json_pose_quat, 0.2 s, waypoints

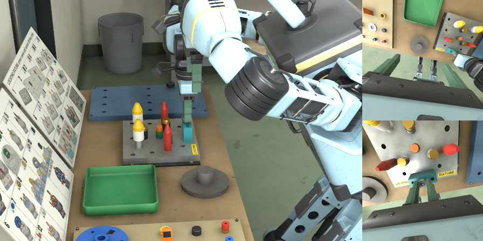R 397 -41 73, 0 0 -100, 0 -100 0, 19. L 401 163 281, 0 0 -100, 0 -100 0, 110. Base. Camera 541 1476 855, -7 -88 -46, -100 9 0
{"right": {"position": [0.397, -0.041, 0.073], "rotation": [0.001, 1.000, 0.001, 0.002], "gripper": 0.019}, "left": {"position": [0.401, 0.163, 0.281], "rotation": [0.000, 1.000, 0.001, 0.000], "gripper": 0.110}, "base": [0.000, 0.000, 0.000]}

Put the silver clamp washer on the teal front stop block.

{"right": {"position": [0.397, -0.041, 0.067], "gripper": 0.000}}
